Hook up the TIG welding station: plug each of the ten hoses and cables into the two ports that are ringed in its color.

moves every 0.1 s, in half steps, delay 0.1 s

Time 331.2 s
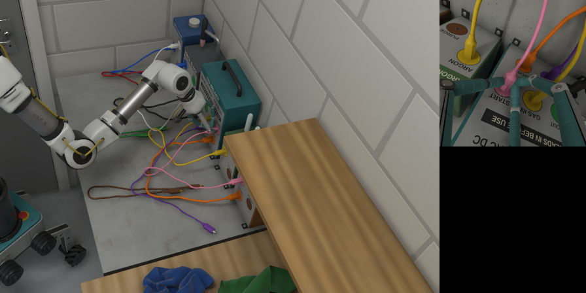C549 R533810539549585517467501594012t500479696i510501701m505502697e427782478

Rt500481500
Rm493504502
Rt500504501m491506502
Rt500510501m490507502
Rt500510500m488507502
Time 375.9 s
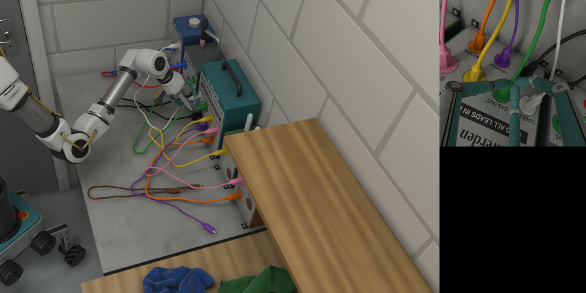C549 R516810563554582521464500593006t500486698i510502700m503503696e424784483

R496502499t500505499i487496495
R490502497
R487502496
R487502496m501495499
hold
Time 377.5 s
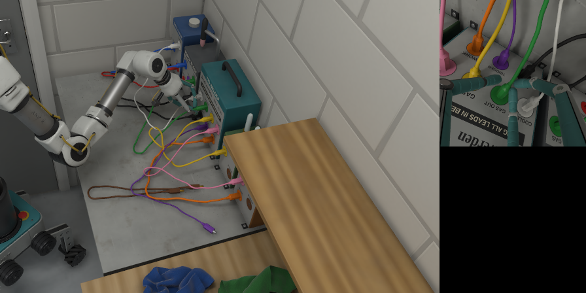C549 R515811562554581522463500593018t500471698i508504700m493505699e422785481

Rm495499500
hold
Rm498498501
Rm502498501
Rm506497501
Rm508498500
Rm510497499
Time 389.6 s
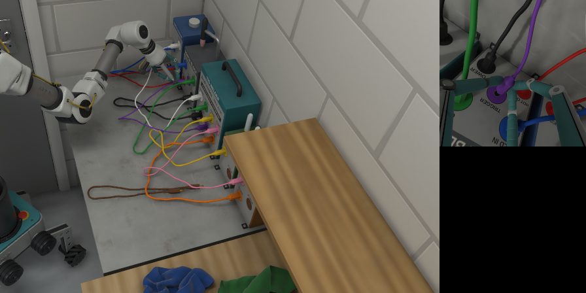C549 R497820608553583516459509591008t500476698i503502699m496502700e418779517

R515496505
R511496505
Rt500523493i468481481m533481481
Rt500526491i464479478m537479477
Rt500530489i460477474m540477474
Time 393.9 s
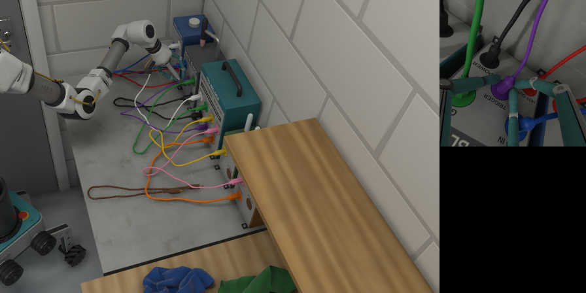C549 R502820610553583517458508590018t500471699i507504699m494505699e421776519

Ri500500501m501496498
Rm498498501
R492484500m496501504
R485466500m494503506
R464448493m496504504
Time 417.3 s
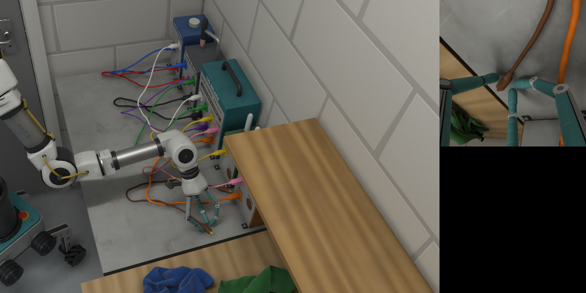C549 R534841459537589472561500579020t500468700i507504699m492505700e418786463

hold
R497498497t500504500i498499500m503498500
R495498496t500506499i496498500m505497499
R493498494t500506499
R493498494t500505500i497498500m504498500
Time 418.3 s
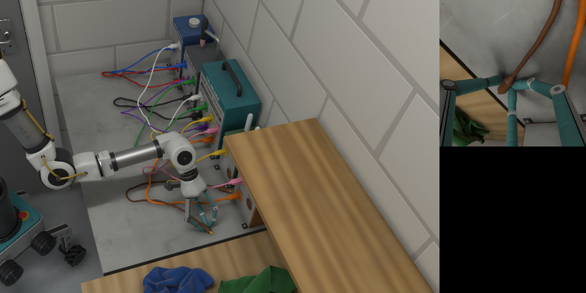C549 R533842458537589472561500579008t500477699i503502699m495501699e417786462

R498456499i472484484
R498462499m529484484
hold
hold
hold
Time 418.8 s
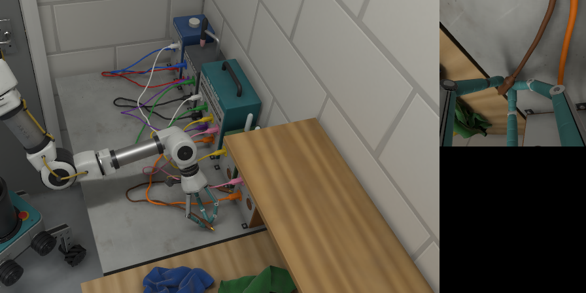C549 R533836458537589472561500579007t500478698i503502699m496502699e418786462

hold
hold
R498488499500490500500
R498480499500480500500
R502470499500468500500
R504464499501460498500
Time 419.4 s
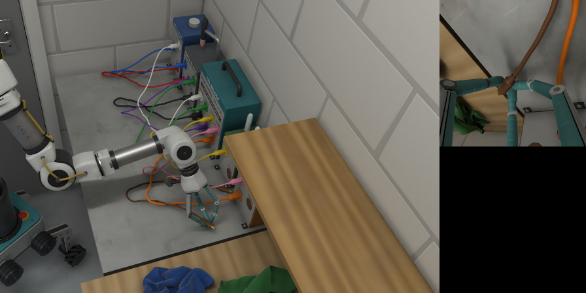C549 R534834458538589474556500583007t500478698i503502699m496502699e417786460

R510462501501456498500
R514460502501452498500
R520464504501450498500
R522468504501450498500
R525472506501450498500
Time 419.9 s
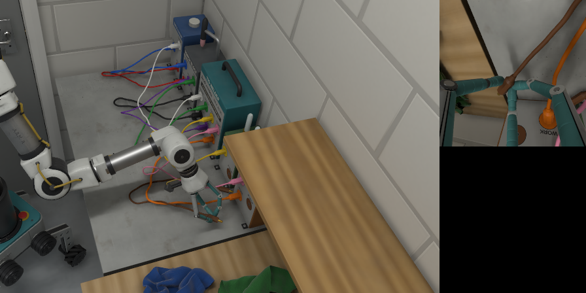C549 R537828460545588487528499596007t500478698i503502699m496502699e416783451

R527476506501450498500
R532478505501450498500
R531480507501450498500
R533480508501450498500e532464470
R534478506501450498500
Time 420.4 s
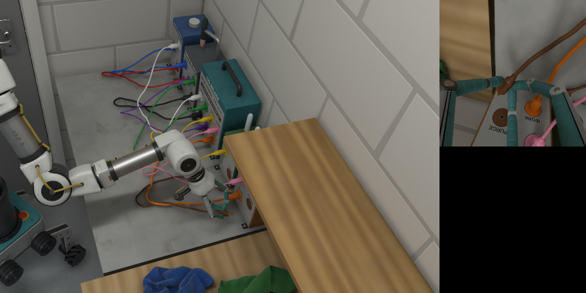C549 R544824462547588503495499600007t500478698i503502699m496502699e420778442

R534478506501452498500
R532480505501456498500
R531484509499464498500
R529488509501474498500
R519492508
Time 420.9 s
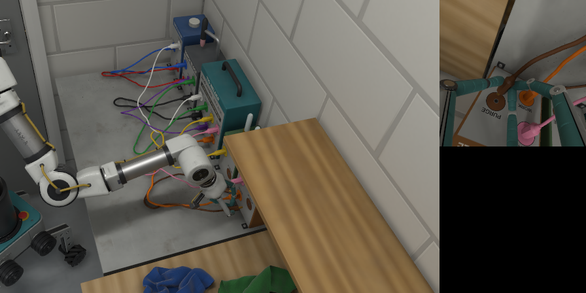C549 R550821464545588517466500594007t500478698i503502699m496502699e426770437

hold
hold
Rt500524492i468481481m533482481
R498494499t500527490i465479478m536480478
Rt500530489i462477475m540478475
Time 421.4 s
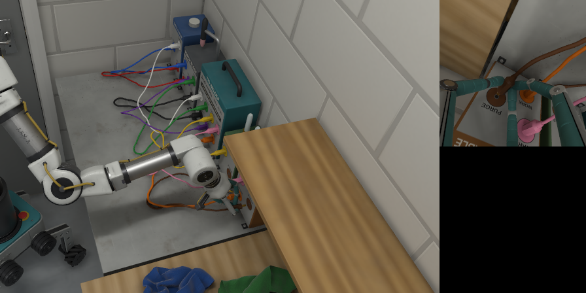C549 R552821465545587519461499592007t500478698i502502699m496502699e429768437

hold
Ri462477475
R500498500498496501500
R504498501497492503500
R508498502497488503500
R508498502499488504500t500526491i465479478m536480478
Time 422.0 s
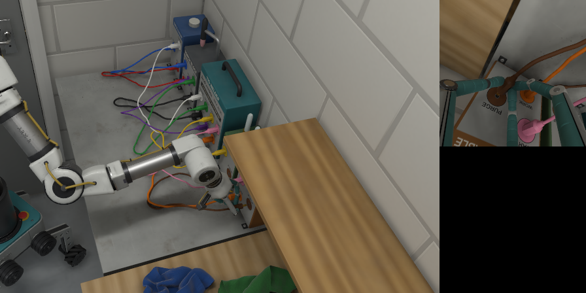C549 R553821465543588520459500591007t500479698i502502699m496502699e430767437

R510496503499490504500t500520494i473483484m529484484
R511494503
R511496505t500523492i469481481m533482481
R511496505t500527490i465479478m537480478
R507496504t500530489i462477475m540478475
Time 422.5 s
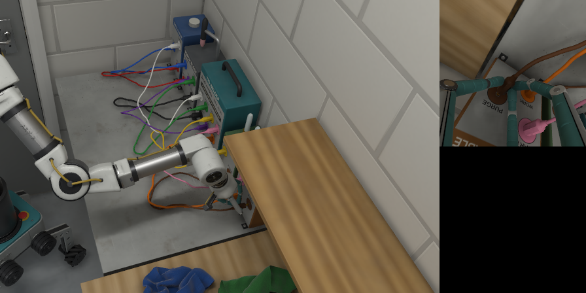C549 R556821466541589521455499589007t500478698i502502699m495502699e434764438

hold
hold
hold
R507494504502500494500t500534486i456473469m545474469
R511494505505500491500t500542481i448469459m553470459
R517494507506500487500t500543480i447468457m554469457
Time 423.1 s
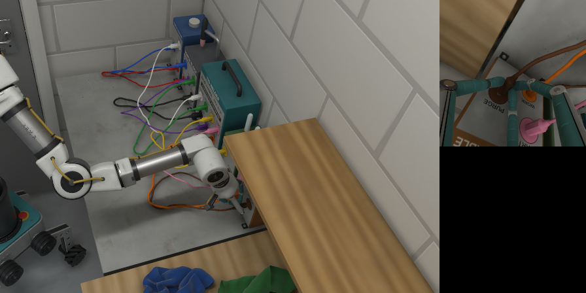C549 R557821467541589521455500589006t500480697i502503699m496502699e435763439

R520494508506500487500
R522494509
R522490511
R522488511502498494500
hold
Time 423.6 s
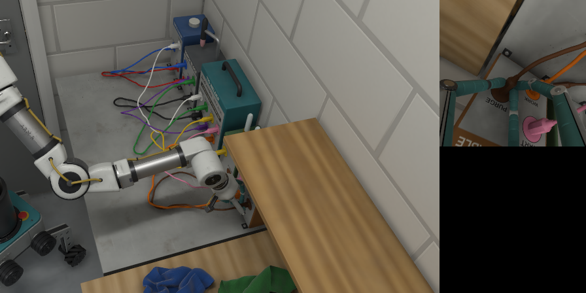C549 R559821467545586523456499590006t500482696i504504699m498504699e434765439

hold
hold
hold
hold
R515490513i443467456
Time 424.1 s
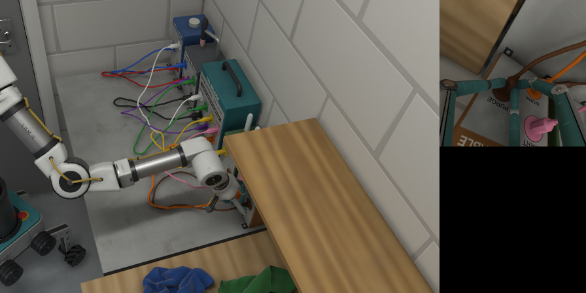C549 R559821467545586523455499590007t500482696i506504699m500504698e435764440

R517490513
R518490516
R518490516
hold
Rm548467459
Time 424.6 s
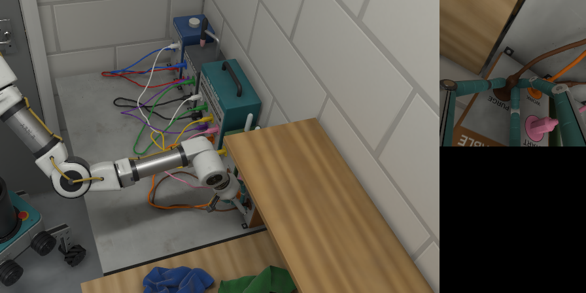C549 R560821467545586523456500590008t500482696i508503700m502504698e435764440

hold
hold
R505494510
R500494506
R496496505
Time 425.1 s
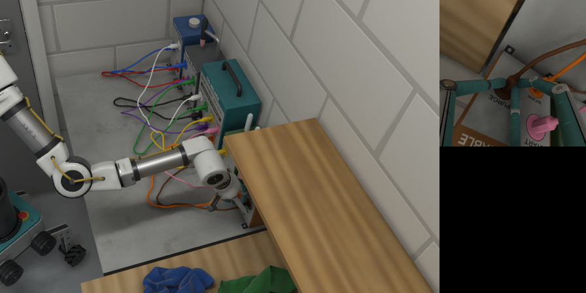C549 R561821468546586523456500590008t500482696i508504700m502504698e436764440

R494496505
hold
hold
hold
R494496505
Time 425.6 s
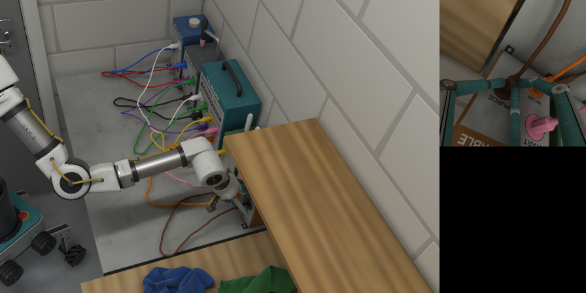C549 R560821468547585523455500589008t500482696i507503700m502504698e434765439

R491496502
R489496501
hold
R489496501
hold
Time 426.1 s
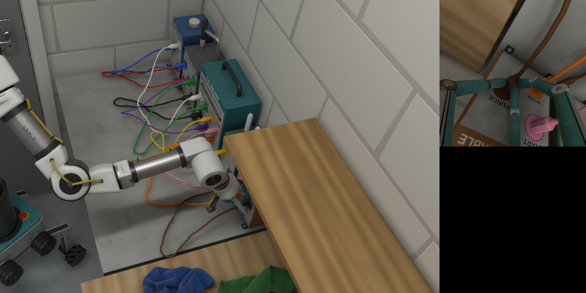C549 R560821468547585524455500589007t500482696i507503700m501504698e434765439

R489496501m549467458
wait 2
Rt500482500i501501500m491500501
hold
Rt500481500
Rt500490502i501501500
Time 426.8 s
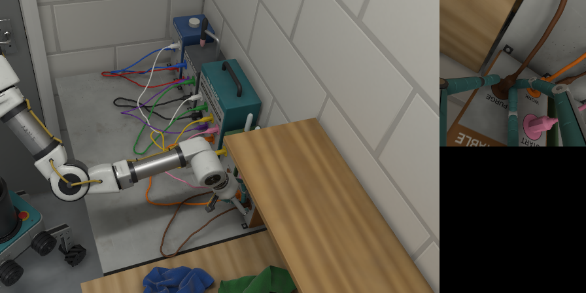C549 R559820468547585524455500589019t500466696i507504700m494504699e433765439

Rt500502501
Rt500507501
Rt500507500
hold
hold
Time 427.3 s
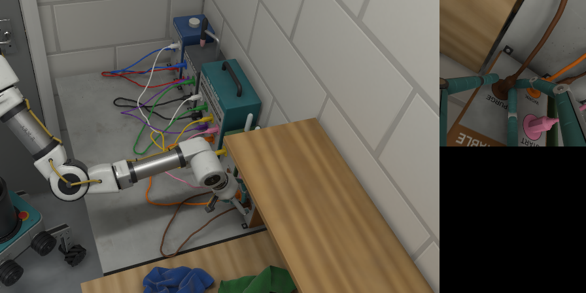C549 R559821468547585524455500589020t500468697i508504700m492504699e433765439

R491476502
R488454505
R483424516500504500500
R478406531501506498500t500500501e504494499
R470404558501510498500t500498502e503502511
R460416584501512498500t500497502e502512521
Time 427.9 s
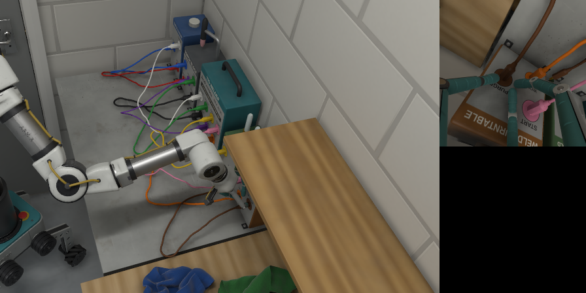C549 R557812469547585523456500590020t500468697i508504700m492504699e433765437

R453442607501512498500t500497501
R447470620501514498500
R447504620501514498500
R451534615503514497500
R462574585503514497500
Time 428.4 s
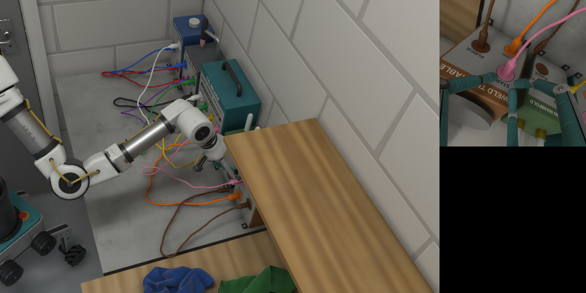C549 R549802489550584519464500593022t500465699i508504700m492504699e432769443

R475602555503514497500e466548544
R486620527501512498500e463544539
R492622512501512498500
R494604505501510498500
R495580503
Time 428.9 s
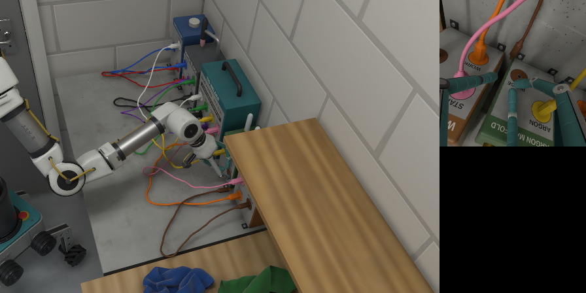C549 R545821500553584515473500596022t500465699i508504700m492504699e425778451

R496548499501504498500
hold
hold
hold
hold
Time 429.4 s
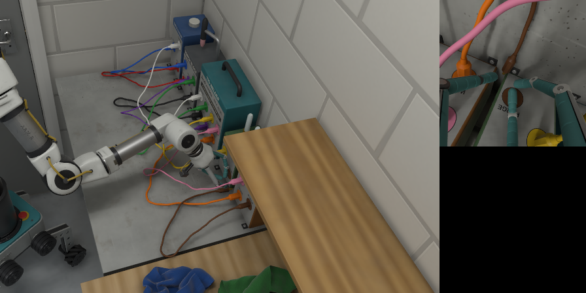C549 R545832500554583513476500597022t500465699i508504700m492504699e422781453

hold
R499512498501498498500
R501526496501496498500
R502540494501494498500
R504542495
R501540496
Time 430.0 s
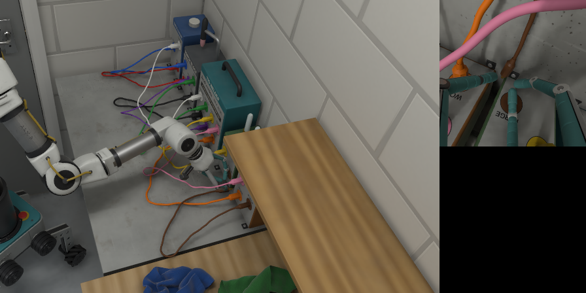C549 R545835500554583514474500597022t500465699i508504700m492504699e422781453

R499534498
R498522499
hold
hold
hold
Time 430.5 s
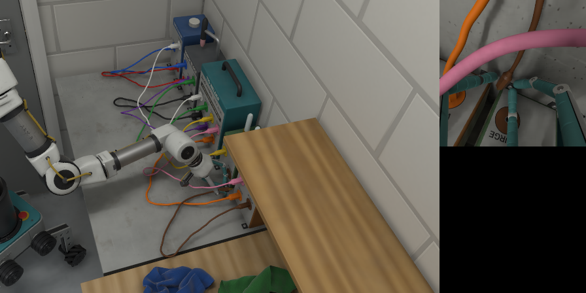C549 R546842499554583515473500596022t500465699i507504699m492504699e421782454

Ri502501501
Ri503502501
R496498499t500502500i499499500m502499500
R495498496499500502500t500504500i497498500m504498500
R494498492m504498500
R493496488499498502500t500504501i497498501m504498500
R491496487t500504501
R493496489t500504500
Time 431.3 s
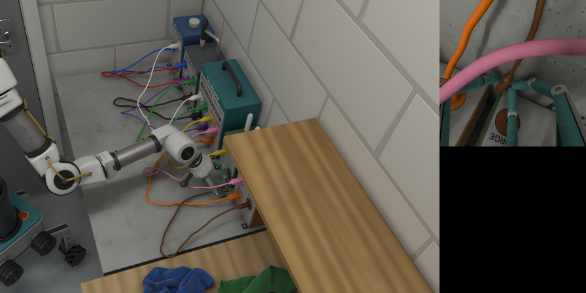C549 R545842498553583515473500596015t500470700i504502700m494502700e421781452

Rt500506500m504499499
Rt500506500
R496496499t500501500
R490488497t500511496i484491492m518491492
R483478495t500523491i470482483m532483482
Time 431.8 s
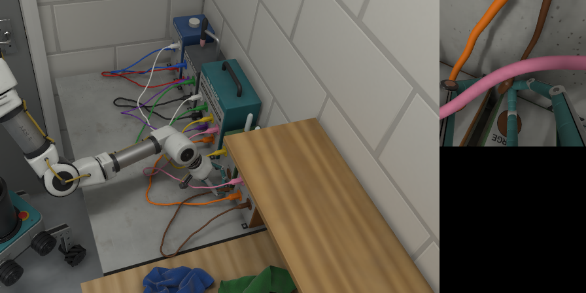C549 R545842497553583515473500596011t500475700i504502700m494503701e421781452

R475468494t500528490i464480478m537480478
R471462493t500521493i470483483m531483483e486502485
R475460494e491500489
R483460495
R490470497
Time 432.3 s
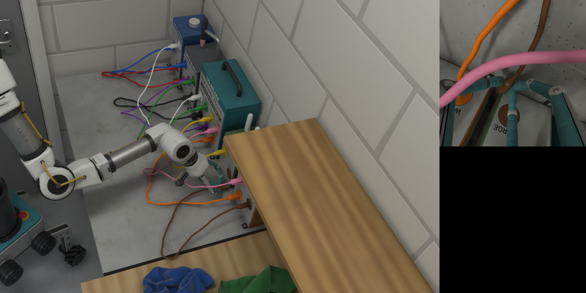C549 R541836496553583515473500596007t500478698i502502699m495502700e418782448

hold
R496490499
hold
hold
hold
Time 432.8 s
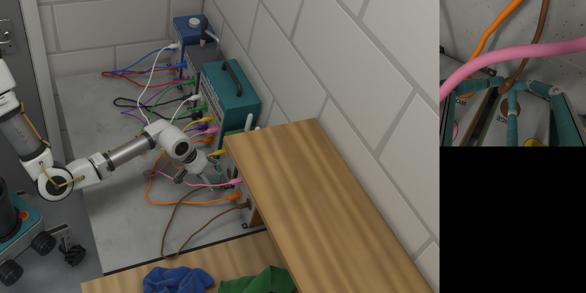C549 R540834496553583515473500596007t500478698i502502699m495502700e418781448

R493492496508498502500
R490488493518494503500
R489486488528490504500
R489484488532488503500
R491484489536488505500
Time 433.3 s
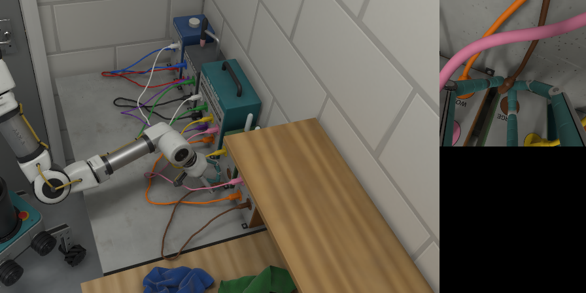C549 R539833496551582525469490595007t500478698i502502699m495502700e417781445

R494484492536488505500
R495486503534490504500
R494488513526490504500
R494492527518494503500
R493492536
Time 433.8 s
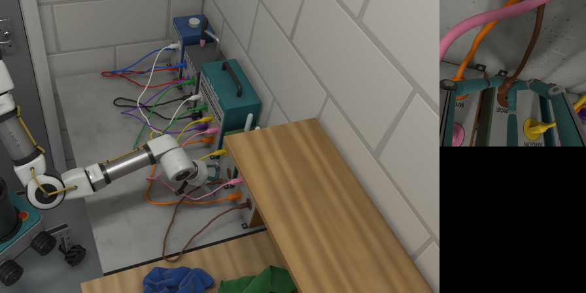C549 R538830497546576546463469588007t500478698i502501699m495502700e415779440

R495494532
hold
hold
hold
hold
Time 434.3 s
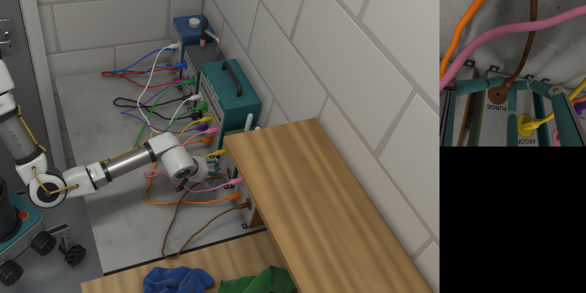C549 R537830502545575549463466586007t500478698i502501699m495502700e416779441

R505498506501500496500
R512500508
R516500509501502496500
R517498507
R513496506
R511494505
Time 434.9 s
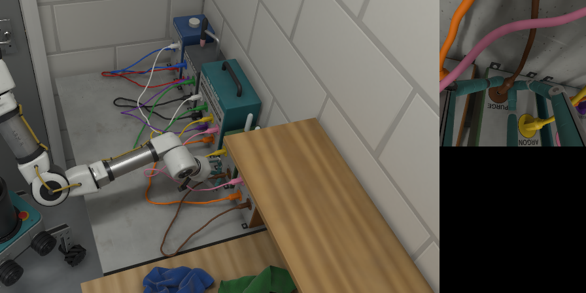C549 R540830503546574549463466586007t500478698i502501699m495502700e417779443

hold
hold
Rt500524492i467481480m534481480
Rt500527490i463479477m538479477
Rt500530489i460477474m541477474
hold
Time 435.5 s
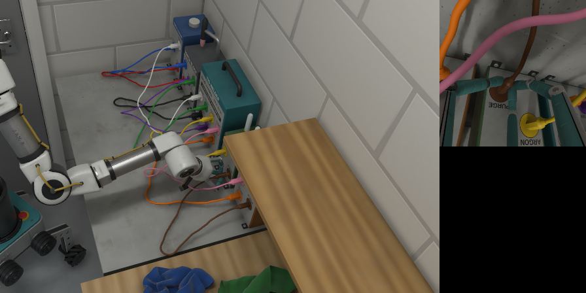C549 R541830504546574549463466587007t500478698i503501699m496502700e418779444

Rt500530489
Rt500532487i457475471m543475471
R505496504t500543481i447469458m554470458
R513494506t500544480i446469456m555469456
R519492508t500543480
R522490509t500543480
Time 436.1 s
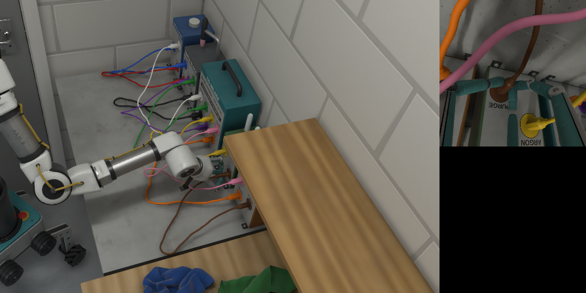C549 R542830504546574548463466587006t500480697i502502699m496502700e419779444

R522492509m555468455e524494518
R524490511e525494520
R522490511
hold
Rm554467456
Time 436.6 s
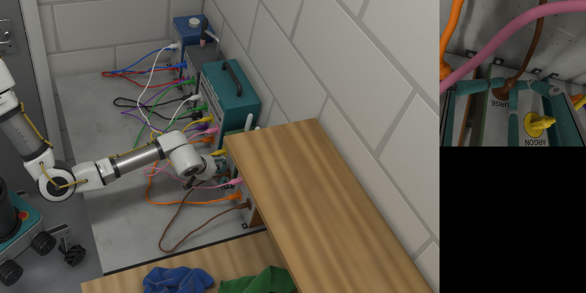C549 R544830505546575548464466587006t500480696i503502699m497503699e422778446

Ri444467455
hold
hold
R507492506
R499492504
R495494503
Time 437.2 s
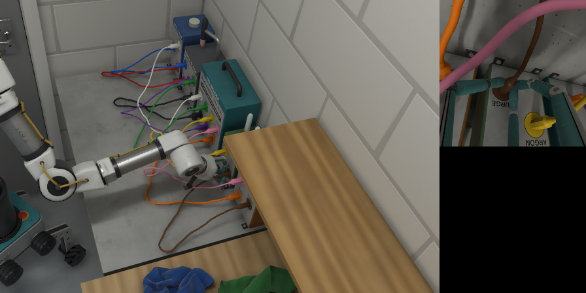C549 R544830504546575548464466587006t500480696i504502700m498503699e422778446

R491494502
R492494500
hold
hold
hold
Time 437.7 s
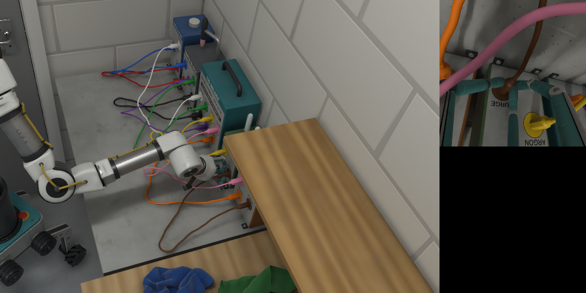C549 R544830504546574549463466587006t500480696i503502699m497503699e421779445

Rt500485500i502501499m496501500
Rt500481500i505502500m495502500
Rt500481500i504503500
Rt500490501m498502500
Rt500501502
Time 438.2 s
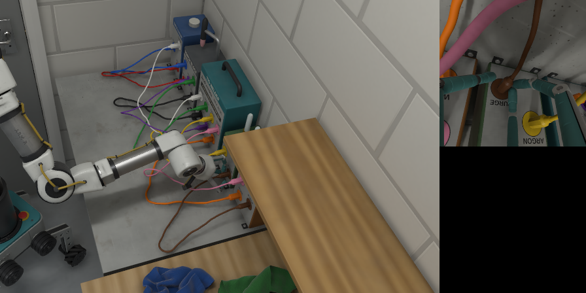C549 R544830505547574549463466587024t500461696i507504699m493504699e420779445

Rt500505502
Rt500504502
hold
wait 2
R493476496
R488452490498500499500
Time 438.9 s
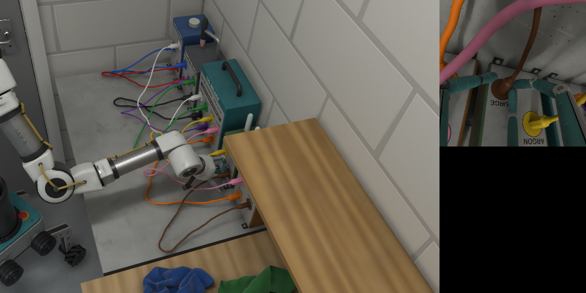C549 R544830504547574549463466587022t500464699i507504699m492504699e420779445

R474420484492500498500
R456402480484500497500e486488462
R426400474476500495500e470492453
R403406469473500494500e455496449
R386414464470500495500e444498443
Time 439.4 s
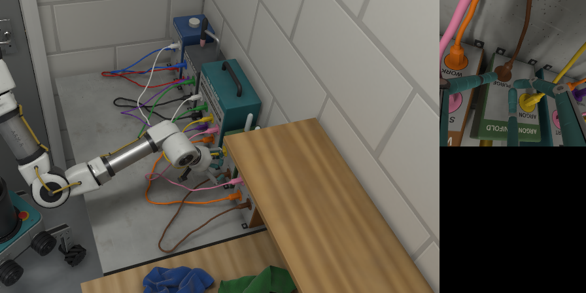C549 R538817501548576544463473589022t500465699i507504699m492504699e417778439

R377420463470500495500
R378424461472500496500
R383428465472502496500
R402440471478502496500
R423452477482500497500
